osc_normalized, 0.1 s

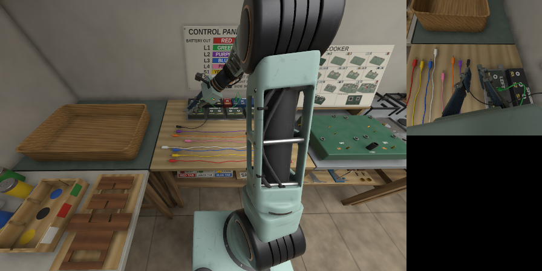R 549 192 128, 13 63 -76, 95 13 27, 21. Base. Camera -2 134 565, 65 0 -76, -1 -100 0

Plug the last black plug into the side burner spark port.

[-0.029, 0.025, -0.057, 0.072, 0.052, -0.073, 0.70, 0.000, 0.000, 0.000]
